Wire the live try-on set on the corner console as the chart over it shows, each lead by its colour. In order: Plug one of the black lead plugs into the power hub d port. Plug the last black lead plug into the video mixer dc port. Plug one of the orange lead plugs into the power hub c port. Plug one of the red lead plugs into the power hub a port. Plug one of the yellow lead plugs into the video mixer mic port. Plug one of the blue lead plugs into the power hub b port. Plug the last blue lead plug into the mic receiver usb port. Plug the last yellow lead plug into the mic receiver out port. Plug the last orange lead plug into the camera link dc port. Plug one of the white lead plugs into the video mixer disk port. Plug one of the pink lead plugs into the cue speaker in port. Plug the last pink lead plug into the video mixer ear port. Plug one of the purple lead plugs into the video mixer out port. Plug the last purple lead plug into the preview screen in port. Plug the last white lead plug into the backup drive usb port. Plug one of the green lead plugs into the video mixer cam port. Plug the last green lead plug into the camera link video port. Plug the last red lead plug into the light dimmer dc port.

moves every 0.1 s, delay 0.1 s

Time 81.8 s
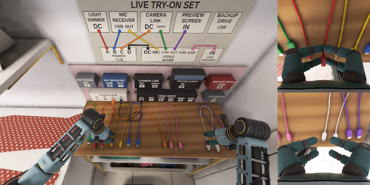C549 R592649302500598518600500498025t519480609i519520609m481520609r481480609e572620222 L454664310500600498600500491000t519505609i519494609m481488608r481511608e411615248 E500549

L498485516500537499500
L497486515500538499500
L496486514500539500500
L495487513500539500500
L494488511500539500500
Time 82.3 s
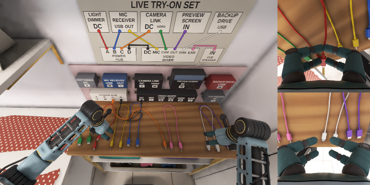C549 R592649301500598518600500498025t519480609i519520609m481520609r481480609e572620222 L453658316499600498583500444000t519505609i519494609m481488608r481511608e407610257 E500549

L494489510499539500500
L493490509499538500500
L492491509500538500500
L490492509500539500500
L489493508500539500500
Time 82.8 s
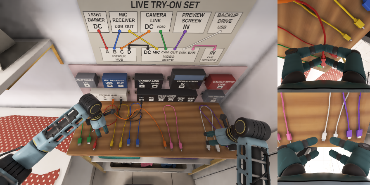C549 R592649301500598518600500498025t519480609i519520609m481520609r481480609e572620222 L451654321498600499541500409000t519505609i519494609m481488608r481511608e403605263 E500549

L488494508500539500500
L488495508500539500500
L488496509500539500500
L487497509500539500500
L488497510500539500500
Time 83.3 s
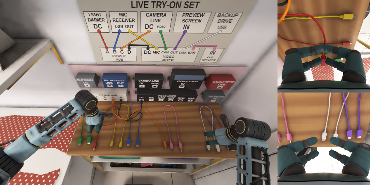C549 R592649301500598518600500498025t519480609i519520609m481520609r481480609e572620222 L446652325497600500485500401000t519505609i519494609m481488608r481511608e399599266 E500549

L488498512501539500500
L489498513501539500500
L489499514501539501500
L491499515501539501500
L491500517501539501500
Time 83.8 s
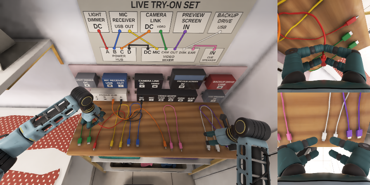C549 R592649301500598518600500498025t519480609i519520609m481520609r481480609e572620222 L441651330498600502435500424000t519505609i519494609m481488608r481511608e396595268 E500549

L492500519501539500500
L492500520500538500500
L492500522501538500500
L493500523501537500500
L494500525501531500500
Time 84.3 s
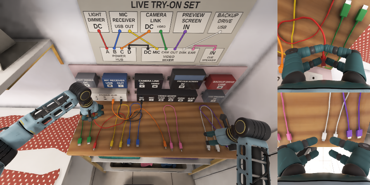C549 R592649301500598518600500498025t519480609i519520609m481520609r481480609e572620222 L438652339499600504405500470000t519505609i519494609m481488608r481511608e397592273 E500549

L496500525501524500500
L498499523501514500500
L500500517
L500500510
hold
